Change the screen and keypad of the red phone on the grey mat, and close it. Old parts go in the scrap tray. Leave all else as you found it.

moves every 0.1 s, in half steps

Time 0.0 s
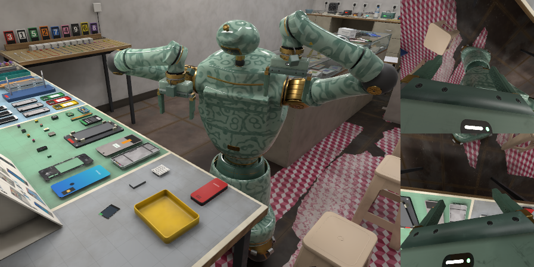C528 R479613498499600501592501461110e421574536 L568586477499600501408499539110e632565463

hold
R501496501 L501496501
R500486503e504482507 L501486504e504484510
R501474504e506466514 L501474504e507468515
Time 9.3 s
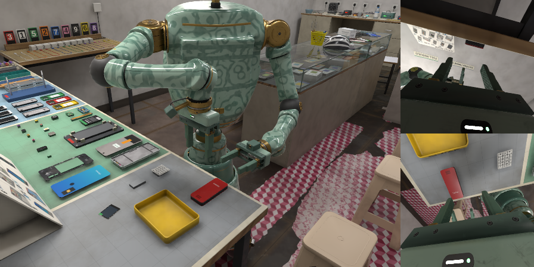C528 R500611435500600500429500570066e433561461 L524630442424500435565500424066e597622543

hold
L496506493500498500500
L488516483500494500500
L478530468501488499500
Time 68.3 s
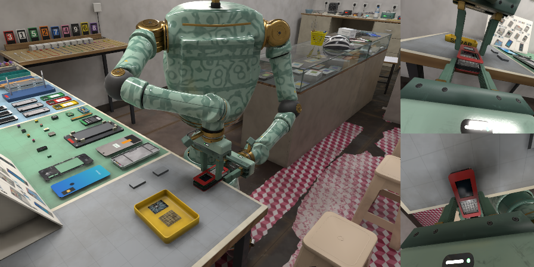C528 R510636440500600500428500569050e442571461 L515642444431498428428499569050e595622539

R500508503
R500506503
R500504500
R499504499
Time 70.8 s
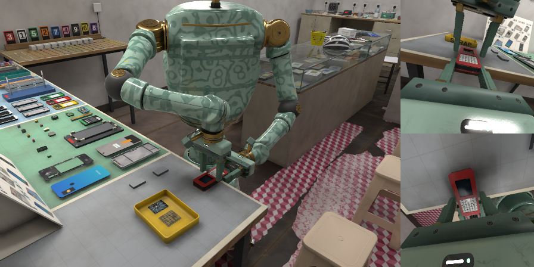C528 R510636440500600500427500569056e442572461 L515642444431498428428499569050e595622539

hold
hold
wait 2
R500502500
R500504500
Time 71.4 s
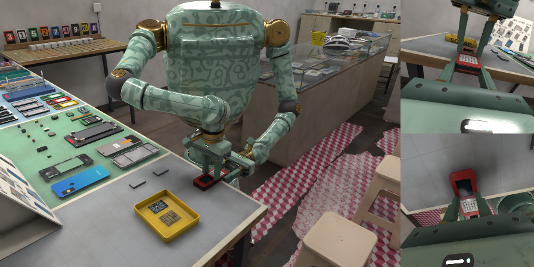C528 R510636440500600500427500569038e442572461 L515642444431498428428499569050e595622539

R499506501
R499510501
R499514501
R499520501
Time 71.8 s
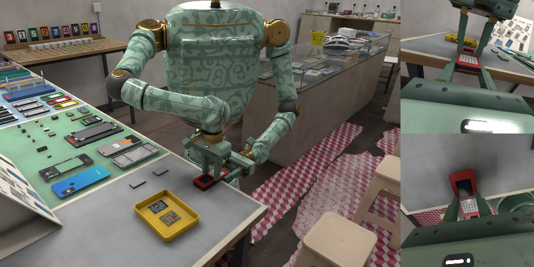C528 R510637440500600500427500569038e442572462 L515642444431499428428499569050e596622539

R499524501
R499528501
R499534501
R501502499 L500502497500500500500
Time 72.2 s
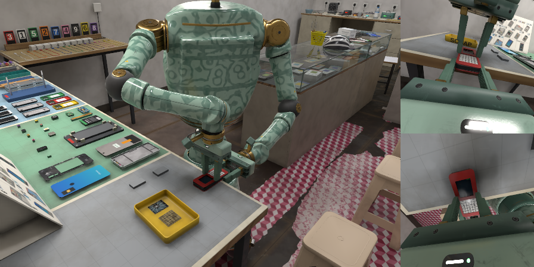C528 R510637440499600499427500568038e443572462 L515642444431498428428499569050e595622539

R500498500
hold
hold
hold
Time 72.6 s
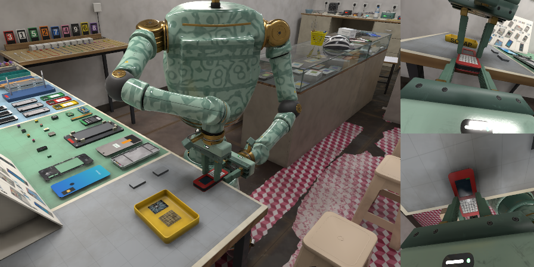C528 R510637440499600500427499568038e442572462 L515642444431498428428499569050e595622539

hold
R499494501
R499490501500500500520
R500492500
hold
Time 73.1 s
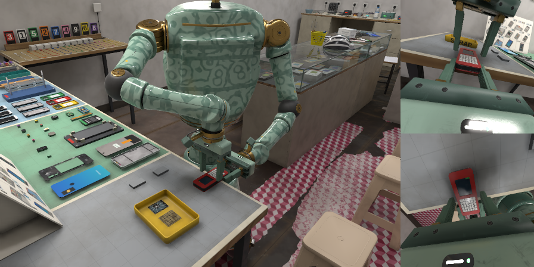C528 R510636440500600500427500569058e442571461 L515642444431498428428499569050e595622539

hold
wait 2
R500504500
R500510500
R500510500
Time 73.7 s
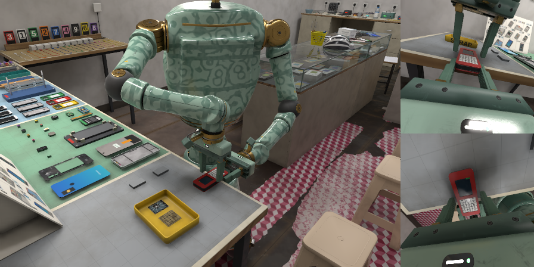C528 R510636440500600500427500569058e442572462 L515642444431498428428499569050e595622539

R500506500
hold
R500502500
hold
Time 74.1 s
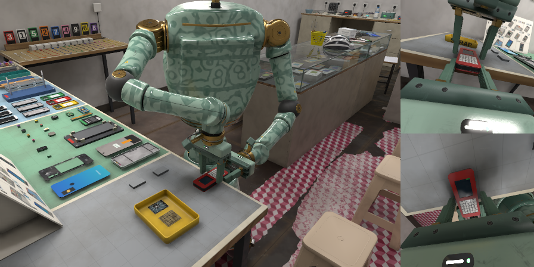C528 R510638440500600500427499569058e443572462 L515642444431498428428499569050e595622539

hold
R500498500500500500486
hold
hold
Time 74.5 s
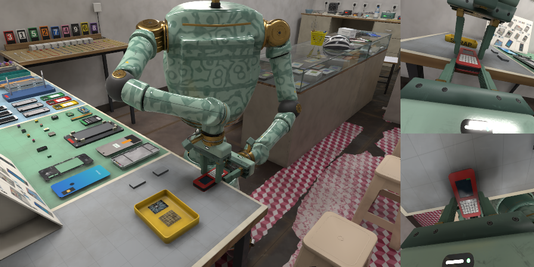C528 R510638440499600500427499568049e443573462 L515642444431498428428499569050e595622539

hold
hold
hold
hold
hold
hold
hold
L500500500500500500500
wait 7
L500500500500500500518
hold
hold
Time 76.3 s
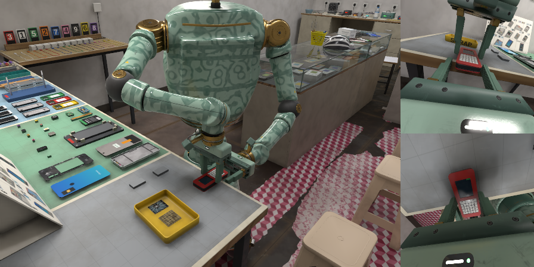C528 R510638440499600500427499568049e443572462 L515642443431498428428499569068e595622539

hold
L500498503
L506498508
R500496500 L516500515501500499500
R500484500 L527500529
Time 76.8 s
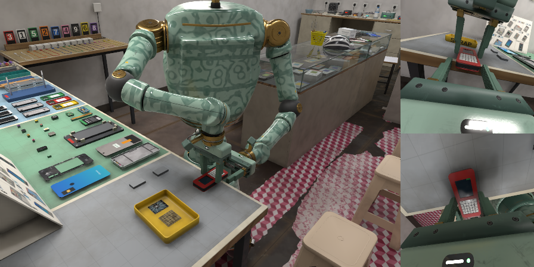C528 R510638439499600500427499569049e443572462 L516642445431499428428499569068e597622540

R498476493 L537502539
R495480468 L540500545
R494488441 L537500542
R495498434 L527500529
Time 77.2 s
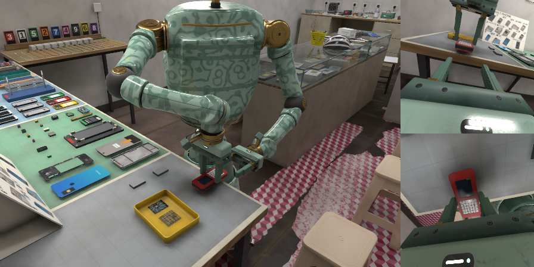C528 R509634434499600501427499569049e444569461 L524643453431499428428499569068e605620549

R496506443499502499500 L514498517
R495514468 L506498508
R498518490
R500514500
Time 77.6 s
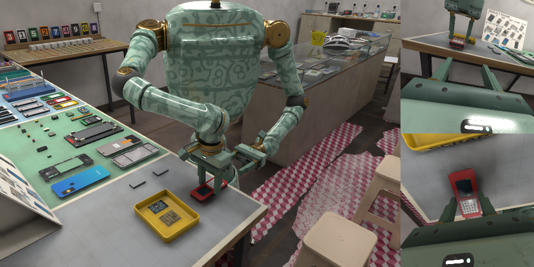C528 R509637424500600500428500569049e447570460 L527642456431499428428499569068e607620552

R499506501 L500500500
R499502501
hold
R501500501
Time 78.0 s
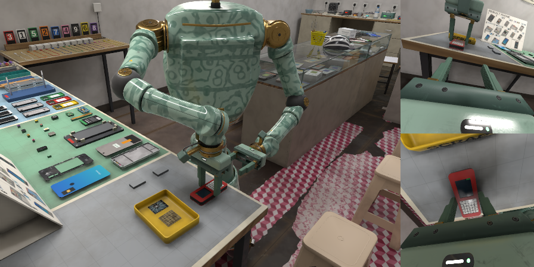C528 R509638424500600500428500569049e447571461 L527643456431499428428499569068e607620551

hold
hold
R500498500500500500517
hold
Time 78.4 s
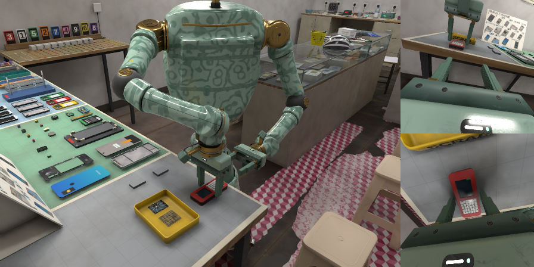C528 R509638424500600500428500569067e448571461 L527643456431499428428499569068e607620551

hold
R499500501
hold
R499492501
R500480500
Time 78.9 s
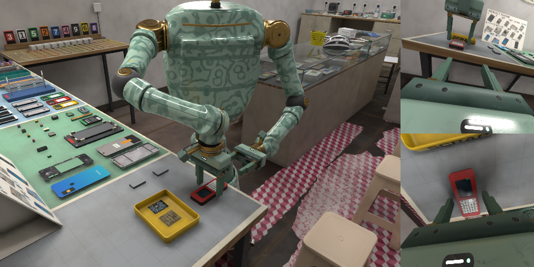C528 R509637424500600500428500569066e447570460 L527643456431499428428499569068e607620551

R500460500
R500440500
R500428500
R501424501
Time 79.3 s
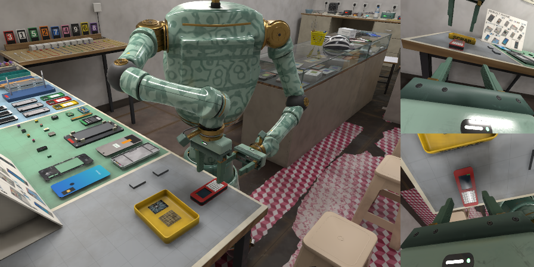C528 R509623424500600500428500569066e446564459 L527643456431499428428499569068e607620551

R500436503
R499458501
R500478500
hold
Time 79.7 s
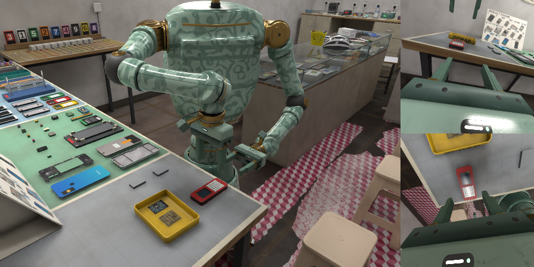C528 R509615424500600500428500569066e445558458 L527643456431499428428499569068e607620551

hold
hold
hold
hold
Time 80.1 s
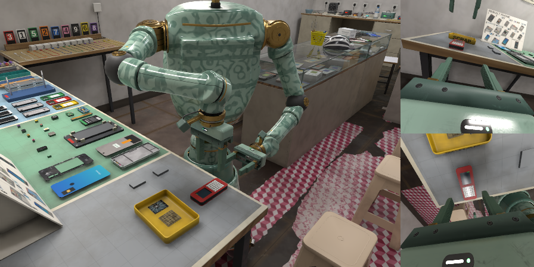C528 R509615424500600500428500569066e445558458 L527643456431499428428499569068e607620551

hold
hold
hold
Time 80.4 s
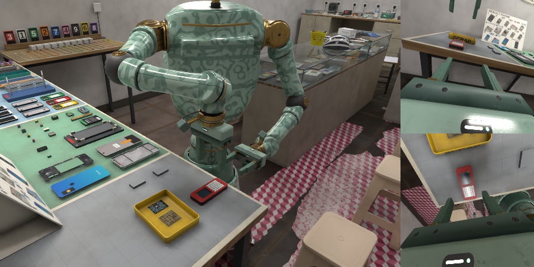C528 R509615424500600500428500569066e445558458 L527643456431499428428499569068e607620551

hold
hold
hold
R499498501
done
